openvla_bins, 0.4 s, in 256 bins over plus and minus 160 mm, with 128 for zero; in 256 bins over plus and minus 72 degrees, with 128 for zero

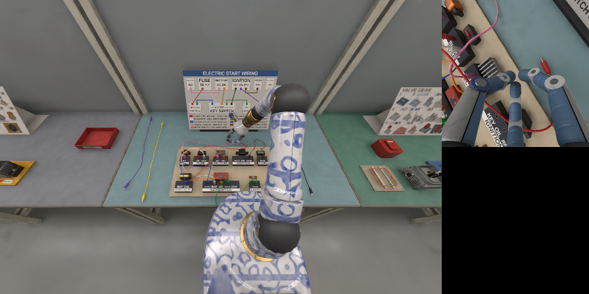R 50 -49 874, -55 49 68, 78 0 63, 8, tips 0 -8 147, 12 7 146, -11 7 146. Base. Head 0 55. Camera 770, 0 -57 -82

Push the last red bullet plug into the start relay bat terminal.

167 117 161 106 119 161 13 128 128 128 128 128 128 128 128 128 128 128 128 128 128
